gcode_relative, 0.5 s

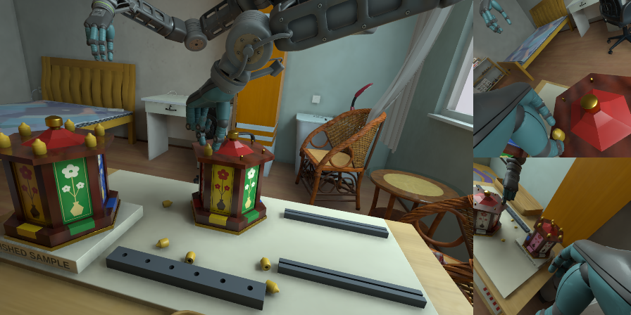R 571 -339 1146, 0 0 -100, 50 87 0, 63, tips 15 8 124, 23 86 125, 6 86 126, -10 40 66. L 468 141 991, 0 0 -100, -18 98 0, 14, tips 15 -26 125, 15 -68 125, 7 -43 74, -10 -40 66. Base. Camera 727 579 1143, -57 -75 -34, -81 58 8

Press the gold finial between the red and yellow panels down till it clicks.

T2 G91 G1 X0.0 Y-0.3 Z-6.2 A0.0 B0.0 C0.0 S14.7
